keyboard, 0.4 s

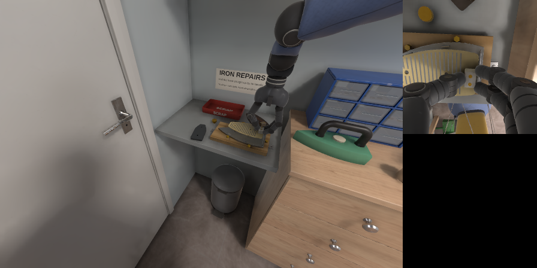R 251 352 495, 1 100 1, 89 -1 -46, 13, tips 0 -18 176, 15 17 178, -15 17 177. Base. Camera 1301, 0 62 79, 100 0 0

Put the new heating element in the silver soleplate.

> d3 f3 s1 q1 x12
